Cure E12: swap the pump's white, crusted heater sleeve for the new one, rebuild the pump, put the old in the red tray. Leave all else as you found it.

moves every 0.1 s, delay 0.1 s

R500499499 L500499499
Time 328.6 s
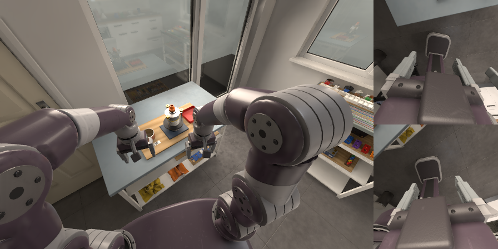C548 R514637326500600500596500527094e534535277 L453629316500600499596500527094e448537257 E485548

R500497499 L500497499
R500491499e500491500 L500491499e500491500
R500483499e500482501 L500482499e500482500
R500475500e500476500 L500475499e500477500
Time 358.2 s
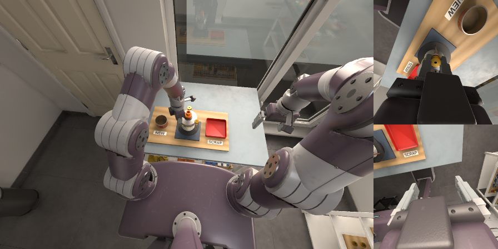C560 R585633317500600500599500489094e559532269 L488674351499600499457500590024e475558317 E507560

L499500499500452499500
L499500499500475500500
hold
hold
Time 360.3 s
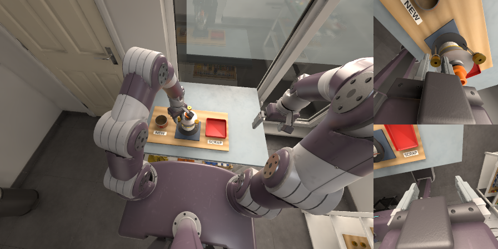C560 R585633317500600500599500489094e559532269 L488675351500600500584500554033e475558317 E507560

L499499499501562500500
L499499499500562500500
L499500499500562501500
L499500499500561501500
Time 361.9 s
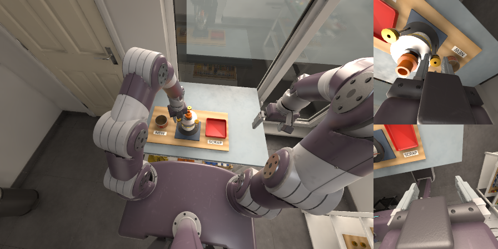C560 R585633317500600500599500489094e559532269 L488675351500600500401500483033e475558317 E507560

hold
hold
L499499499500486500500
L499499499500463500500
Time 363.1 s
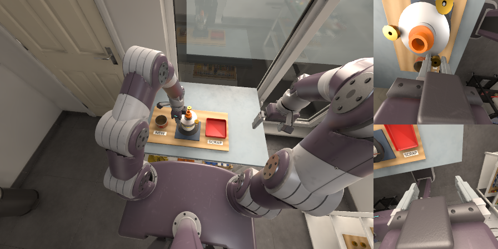C560 R585633317500600500599500489094e559532269 L488674351500600500493500400024e475557317 E507560

L499499499500438499500
L499499499500438499500
L499499499500438499500
L499499499500438499500
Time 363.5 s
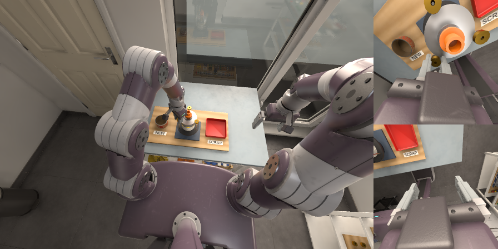C560 R585633317500600500599500489094e559532269 L488674351500600500573500432024e475557317 E507560

L499499499500438499500
L499499499500438499500
L499499499500438499500
L499499499500438498500
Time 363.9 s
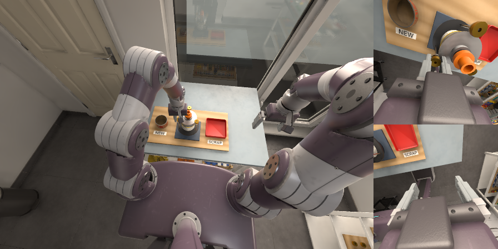C560 R585633317500600500599500489094e558532269 L488674351499600500599501513024e475557317 E507560

L499499499500438498500
L499499499500438499500
L499499499500438499500
L499499499500439499500
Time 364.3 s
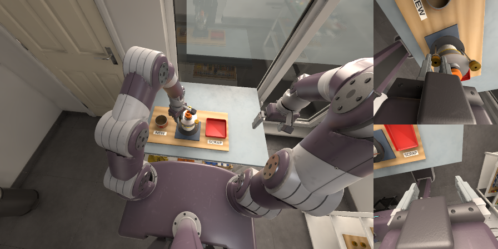C560 R585633317500600500599500489094e559532269 L488674351499600499552501585024e475558317 E507560

L499499499500439499500
L499499499500438500500
L499499499500438500500
L499499499500438499500
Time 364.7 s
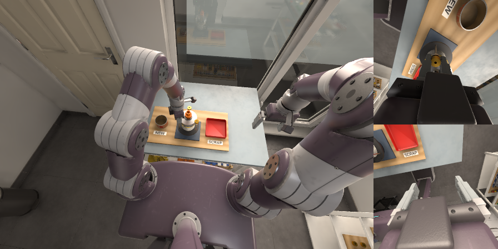C560 R585633317500600500599500489094e559532269 L488674351500600499467501595024e475558317 E507560

L499498499500451499500
L499495499500475500500
L499494499
hold
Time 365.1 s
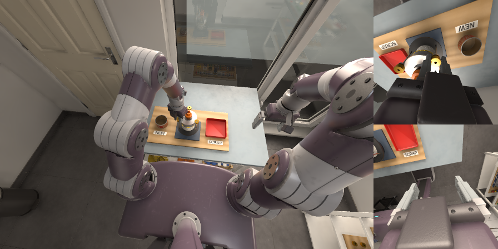C560 R585633317500600500599500489094e559532269 L488674351500600499416500554024e475557316 E507560

hold
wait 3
L499498498
hold
hold
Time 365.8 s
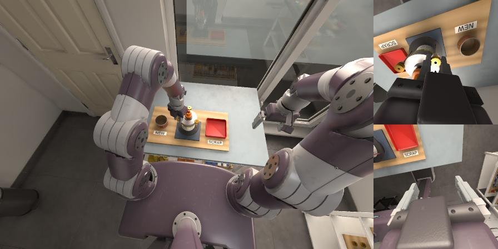C560 R585633317500600500599500489094e559532269 L488673351500600499416500554024e475556316 E507560

hold
hold
L498488501500508500500
L497477502501520500500
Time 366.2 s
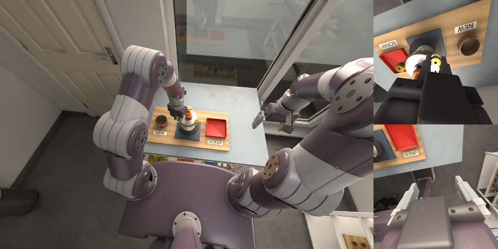C560 R585633317500600500599500489094e559532269 L488672351500600499417500555024e475556316 E507560

L495477504500535500500
L493484506500548500500
L493491508500555500500
L493495508500557501500
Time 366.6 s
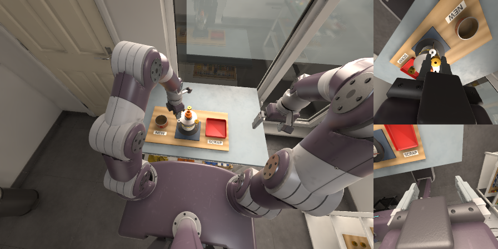C560 R585633317500600500599500489094e559532269 L486664354500600500458500591024e472552313 E507560

L492499508500557501500
L492501507501558500500
L492503507501558500500
L492504507501557501500
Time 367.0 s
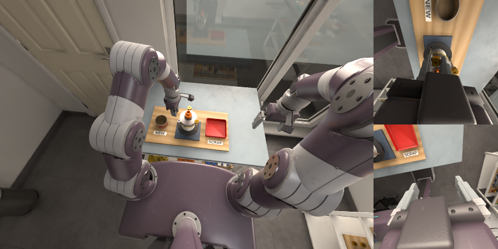C560 R585633317500600500599500489094e559532269 L483664357500600500538500592024e471553314 E507560

L493506507500557501500
L493507508500558501500
L492508508500557501500
L492509508501557500500
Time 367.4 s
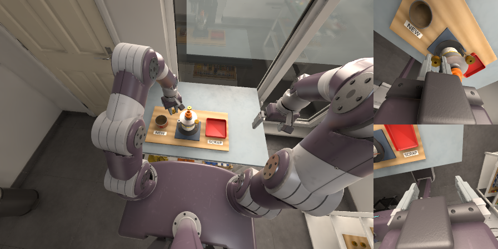C560 R585633317500600500599500489094e559532269 L480667361500600500594500535024e470555317 E507560

L493511507501557500500
L493512507501557501500
L493514507500556501500
L493517507500556501500
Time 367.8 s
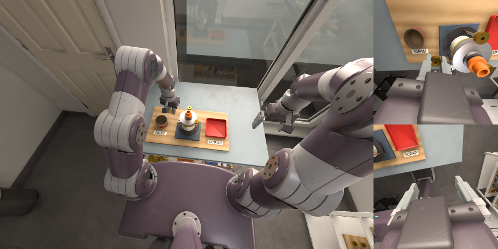C560 R585633317500600500599500489094e559532269 L477672364500600500590500456024e468559321 E507560

L492520507501556501500
L492524508501556500500
L493534507501552500500
L494544506501546500500
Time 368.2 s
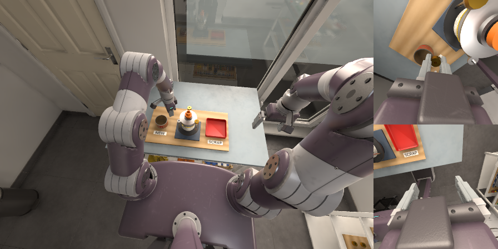C560 R585633317500600500599500489094e559532269 L474682368500600500532500405024e467566327 E507560

L496554503501529501500
L498559501501512501500
L500555499
L500545498
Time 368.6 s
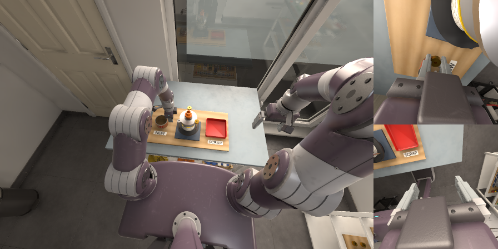C560 R585633317500600500599500489094e559532269 L473705369500600499497499400024e468584335 E507560

L500531498
L500520499
L500509499
hold
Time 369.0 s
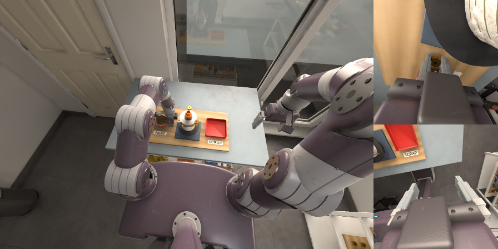C560 R585633317500600500599500489094e559532269 L473717369500600500497500400024e468596338 E507560

hold
hold
L500502500500500499510
L500501499500500499509
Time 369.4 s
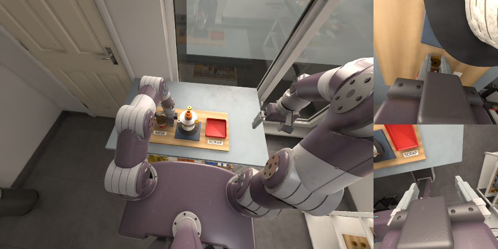C560 R585633317500600500599500489094e559532269 L473717369500600500497500400027e468597338 E507560

L499500499
hold
hold
hold
L500491499
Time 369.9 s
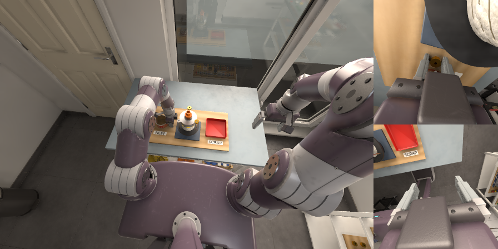C560 R585633317500600500599500489094e559532269 L473717369500600500497500400033e468597338 E507560

L500477499
L500459500
L500445499
L501436498500502500500
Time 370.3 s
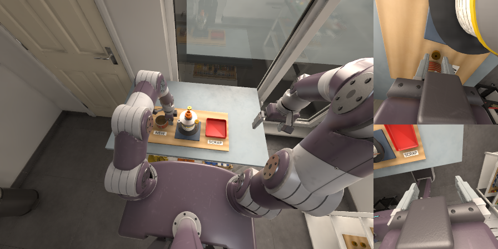C560 R585633317500600499599500489094e559532269 L473706369501600500497500400033e468589336 E507560

L504433496500506500500
L510435493499515501500
L519438489499526501500
L528443484499537500500
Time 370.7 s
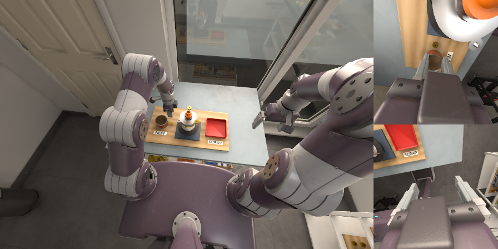C560 R585633317500600499599500489094e559532269 L476679367500600501482501402033e468568327 E507560

L536449481499547500500
L540458478499554501500
L542467477499557501500
L542476476499558500500
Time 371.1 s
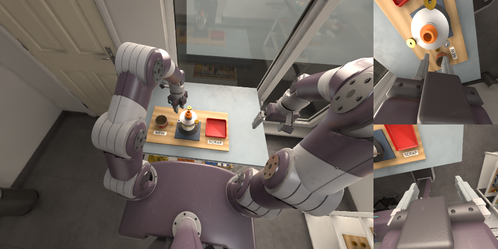C560 R585633317500600499599500489094e559532269 L490660360500600501425500434033e473554315 E507560

L543484476499558500500
L541495477499556500500
L538509479500552500500
L529521484500540499500
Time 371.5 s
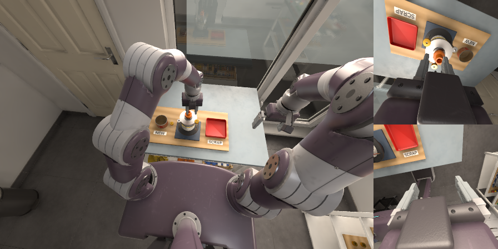C560 R585633317500600499599500489094e559532269 L507655351499600500400499509033e481550307 E507560

L516527491500522499500
L505523496499508499500
L500512499
R498499499
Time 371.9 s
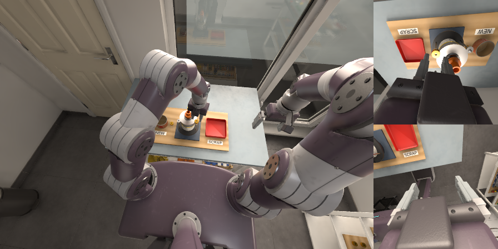C560 R585633317500600500599500489094e558532269 L513665348500600499407500536033e487555309 E507560

hold
L499499498
Re500501500 L499505499e503501505
L499515501501500500500
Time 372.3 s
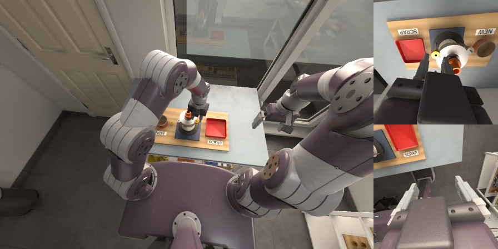C560 R585633317500600500599500489094e559532269 L513665348500600499407500536033e487556310 E507560

L499522501
L499522500
L499516499
L499508498
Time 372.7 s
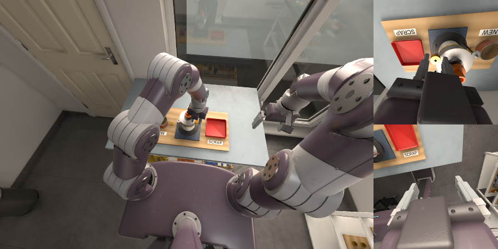C560 R584633317500600499599500489094e558532269 L513674348500600500407500536033e489560313 E507560

L499502499500500500467
hold
hold
hold
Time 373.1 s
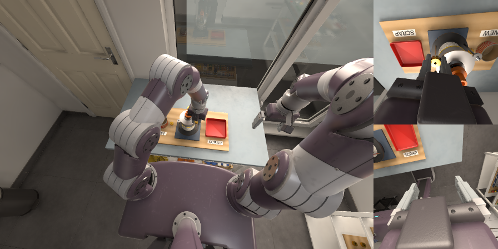C560 R585633317500600500599500489094e558532269 L513675348500600500407500536024e490561314 E507560

L499499500500487499500
L499499500500463499500
L499499499500444499500
L499499499500437499500
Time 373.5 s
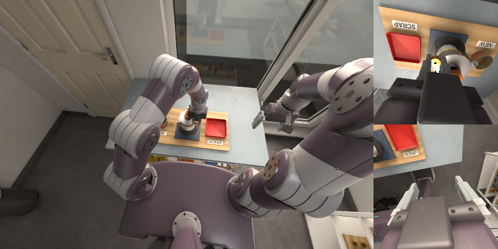C560 R584633317500600500599500489094e558532269 L513675348500600500400500505024e490562314 E507560

L499499499500436499500
L498499499500436499500
L498499499500437499500
L498499499500437499500
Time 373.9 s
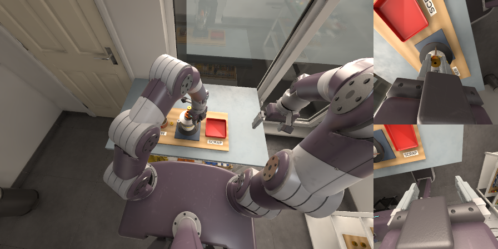C560 R584633317500600500599500489094e558532269 L513675348499600500435500424024e490561314 E507560

L498499499500437499500
L498499499500438499500
L498499499500437499500
L498499498500437499500
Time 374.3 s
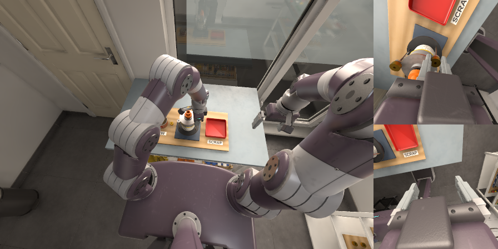C560 R584633317500600500599500489094e558532269 L513675348499600500518500402024e490562314 E507560

L498499498500438499500
L498499498500438499500
L498499498499437499500
L498499498499437499500
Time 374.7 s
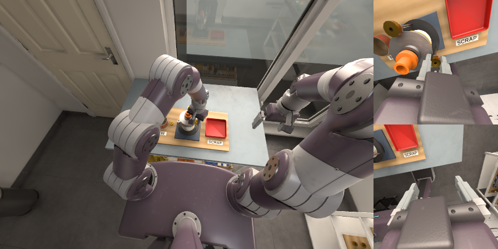C560 R584633317500600500599500489094e558532269 L513675348499600500588501453024e490561314 E507560

L498499498499437499500
L498499497500437499500
L499499497500437499500
L499499497500437498500
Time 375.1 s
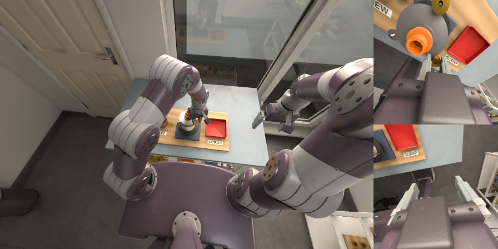C560 R584633317500600500599500489094e558532269 L513675348499600500592501540024e490562314 E507560

L499499498500437498500
L499499498500438498500
L499499498500438499500
L500499498500437499500
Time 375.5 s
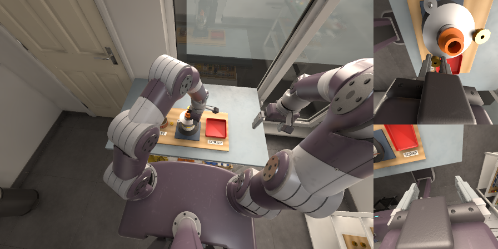C560 R585633317500600500599500489094e558532269 L513675348499600500526500596024e490562314 E507560

L500499498500437499500
L500499499500437499500
L500499499500451499510
L500499499500475499509
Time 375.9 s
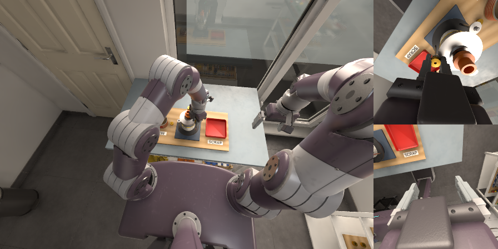C560 R585633317500600500599500489094e559532269 L513675348499600500442500582030e490562314 E507560

hold
hold
L498499499500512500500
L499499499500532500500
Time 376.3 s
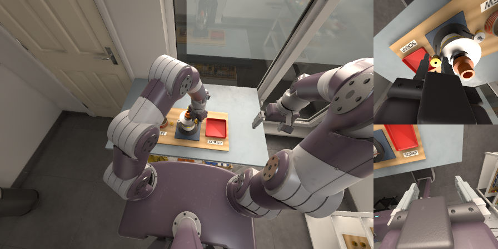C560 R585633317500600500599500489094e558532269 L513675348500600500433500575033e490562314 E507560

L499499499501548500500
L499499499501554500500
L499499499500555500500
L499499499500555500500
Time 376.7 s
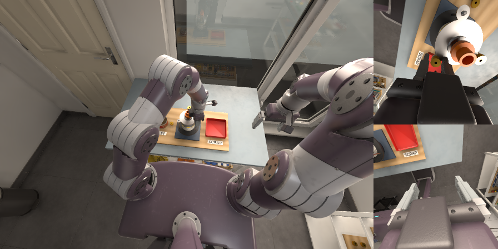C560 R585633317500600500599500489094e558532269 L513675348500600500494500600033e490561314 E507560

L499500499500555500500
L499500499501555500500
L499499499501555500500
L499499499500555501500
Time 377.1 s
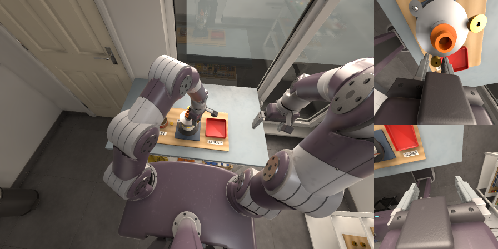C560 R585633317500600500599500489094e558532269 L513675348500600500566500575033e490562314 E507560

L499499499500555501500
L499499499500555500500
L499499499501555500500
L499499499501554500500
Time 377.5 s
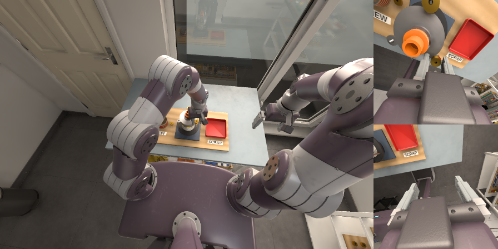C560 R585633317500600500599500489094e558532269 L513675348500600500600500505033e490562314 E507560

L499499499500554501500
L499499500500555501500
L499499500500543500467
L499499499500522500500
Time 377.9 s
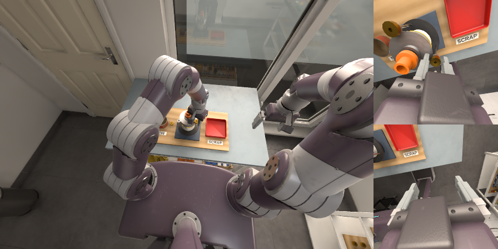C560 R585633317500600500599500489094e558532269 L513675348500600500575500434033e490562314 E507560

hold
hold
L499499499500488500500
L499499499500467500500
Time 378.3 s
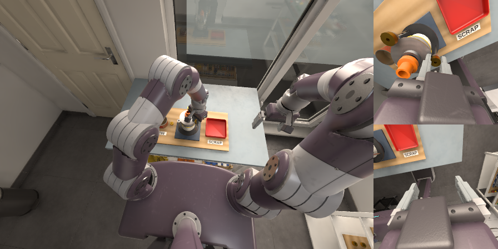C560 R585633317500600500599500489094e558532269 L513675348500600500569500427025e490562313 E507560

L499499499500451499500
L499499499500446499500
L499499499500445499500
L499499499500446499500
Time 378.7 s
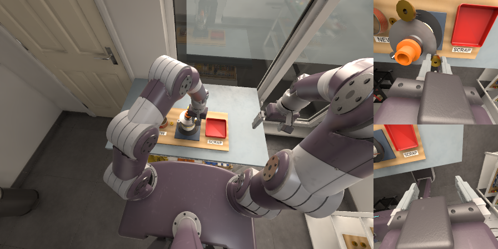C560 R584633317500600500599500489094e558532269 L513675348500600500599500486025e490562314 E507560

L499499499500446499500
L499499499500445499500
L499499499500445499500
L498499499500445499500
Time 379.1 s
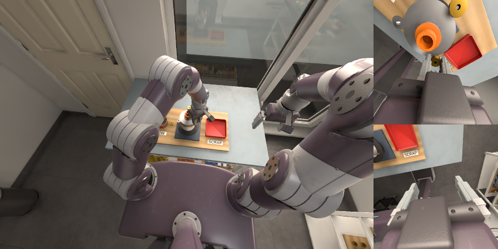C560 R584633317500600500599500489094e558532269 L513675348499600500580501560025e490562313 E507560

L498499499500445499500
Re500500499 L498499499500445499500e500497503
L498499499500445499500
L498499499500446499500
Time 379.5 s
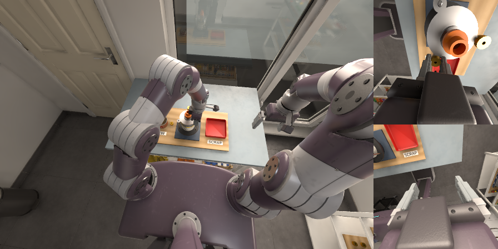C560 R584633317500600500599500489094e558532269 L513675348499600499514501599025e490562314 E507560

L498499499500445499500
L498499498500445499500
L498499498500457499500
L498499498500478500500
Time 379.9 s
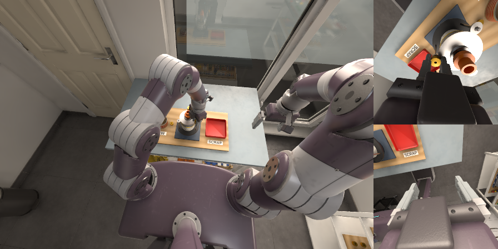C560 R584633317500600500599500489094e558532269 L513675348500600500441500581025e490561314 E507560

L498499498500493500500
hold
hold
L498499498500501500510
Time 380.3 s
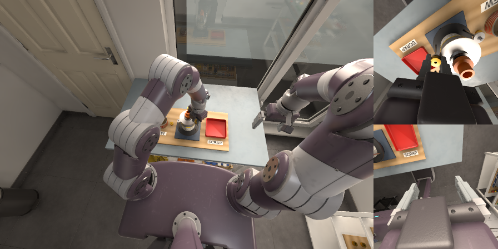C560 R584633317500600500599500489094e558532269 L513675348500600500432500573025e490561314 E507560

L498499498500501500508
hold
hold
L500500500500513500500
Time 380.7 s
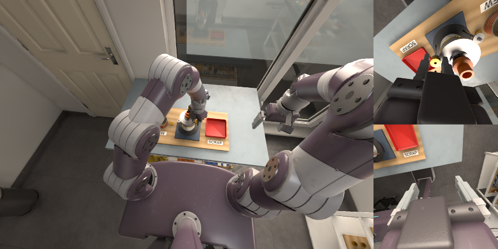C560 R585633317500600500599500489094e558532269 L513675348500600500432500573033e490561314 E507560

L500500500500537500500
L499499499500555500500
L499499499501561500500
L499499499501562500500
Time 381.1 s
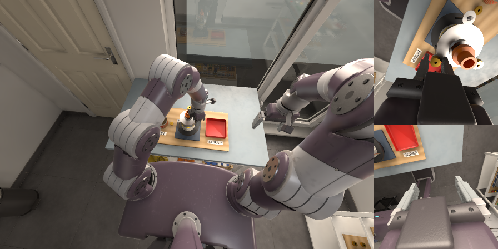C560 R585633317500600500599500489094e558532269 L513675348500600500481500598033e490561314 E507560

L499499499500562500500
L499499499500562501500
L499500499501561501500
L499500499501562500500
